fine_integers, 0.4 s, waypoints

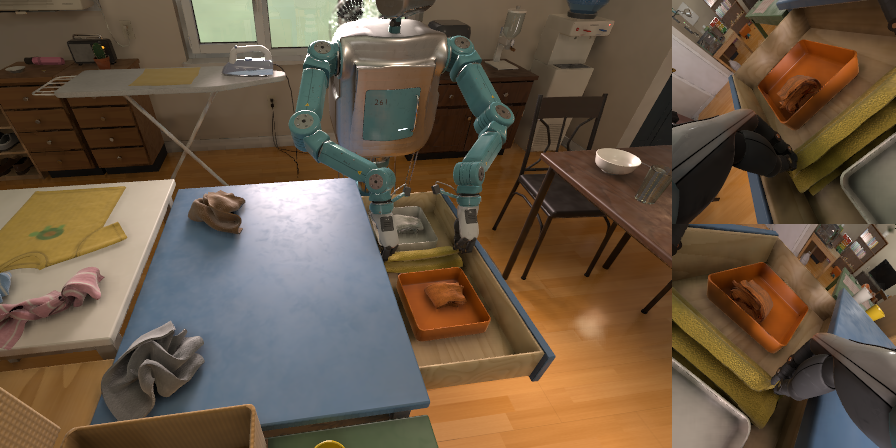R 624 -140 66, -17 1 -99, 99 -3 -17, 0, tips 11 43 124, 21 48 125, 2 52 126. L 632 82 66, -17 1 -99, -99 4 17, 0, tips 14 -41 125, 21 -46 124, 5 -53 126. Base. Camera 1337 -421 785, -76 14 -63, 18 98 1
62446,-14019,6609,-21681,-20964,1719,0,1106,4266,12436,2117,4751,12457,231,5191,12594,63152,8189,6614,20965,-21762,-1864,0,1439,-4085,12488,2124,-4564,12402,452,-5273,12580,0,0,0

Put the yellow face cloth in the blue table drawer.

63442,-13982,5397,-21347,-20498,2495,0,2096,8249,10153,1811,2471,11128,508,3729,11783,64209,8126,5444,20578,-21368,-2590,0,2086,-8160,10115,1753,-2331,11053,500,-3739,11705,-2,-24,0
